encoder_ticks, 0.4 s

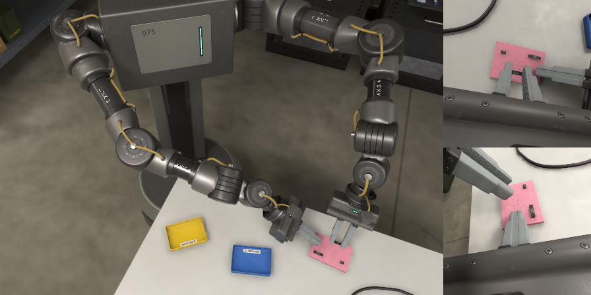R joints 69 -14 -80 49 -21 -20 -108, 684 253 21, 56 66 -50, 76 -64 0, 0. L joints 104 38 -124 76 -35 15 -82, 709 300 47, 40 -33 -86, -65 -76 0, 18. Torso joints 677. Base. Camera 981 -72 929, -57 14 -81, 24 97 0
2834,1894,1133,2603,1806,1818,824,0,3235,2475,633,2916,1645,2220,1110,18,677,0,0,2048

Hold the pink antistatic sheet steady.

2832,1893,1131,2599,1805,1821,823,0,3220,2462,635,2900,1654,2220,1108,0,677,0,0,2048
